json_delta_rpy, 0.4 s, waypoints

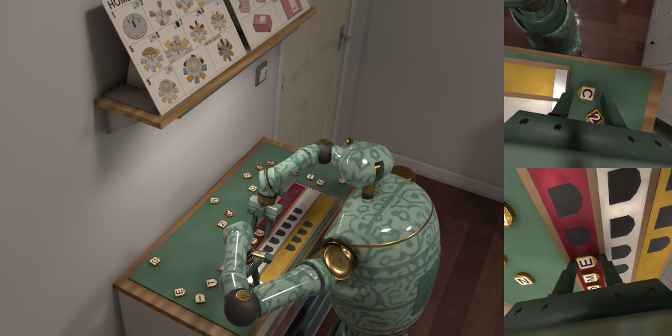R 465 69 32, -3 27 -96, -99 -11 0, 43. L 326 315 48, -28 0 -96, -2 100 1, 47. Base. Camera -316 1269 1407, 45 -65 -61, -81 -59 3

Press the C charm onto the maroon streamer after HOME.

{"right": {"position": {"x": 0.7, "y": 0.3, "z": 11.7}, "rotation": {"roll": 0.1, "pitch": -0.2, "yaw": 0.0}}, "left": {"position": {"x": -0.1, "y": 0.0, "z": 0.0}}, "base": {"forward": 0.1, "left": -0.2, "turn_left": 0.0}}
